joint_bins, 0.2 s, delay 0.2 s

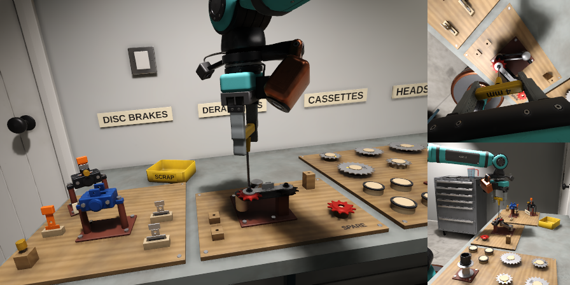R joints -8 -12 107 0 84 143, 534 68 996, 0 0 -100, 71 -70 0, 75. Camera 175 264 1108, 91 -33 -26, -36 -93 -8

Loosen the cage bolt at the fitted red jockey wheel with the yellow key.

128 128 129 128 127 128 151
